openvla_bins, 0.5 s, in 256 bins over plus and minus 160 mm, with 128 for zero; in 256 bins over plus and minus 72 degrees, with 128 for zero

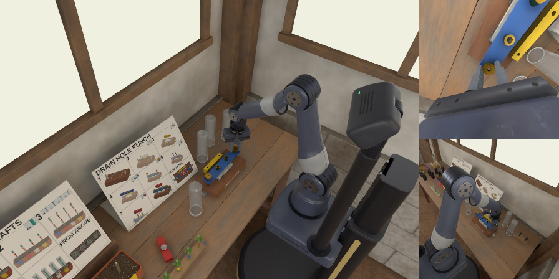R 117 41 1567, -2 69 72, -98 13 -15, 27. Base. Camera 1267, 2 -69 -73

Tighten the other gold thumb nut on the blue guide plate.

128 128 128 125 201 205 52 128 128 128
